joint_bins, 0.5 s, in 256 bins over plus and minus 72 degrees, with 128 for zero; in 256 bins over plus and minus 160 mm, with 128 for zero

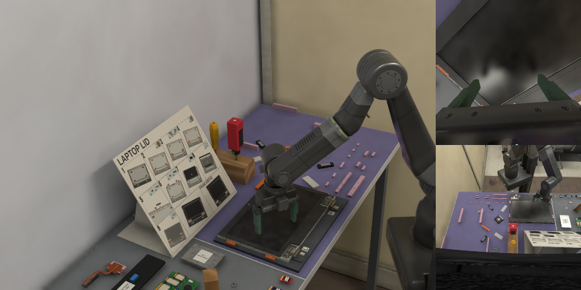R joints -98 37 91 0 51 70, 55 483 50, -1 2 -100, 46 -89 -2, 110. Torso joints 428. Base. Camera -1283 527 1142, 85 7 -52, 4 -100 -7

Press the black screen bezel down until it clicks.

155 131 123 126 133 102 255 128 128 128 128
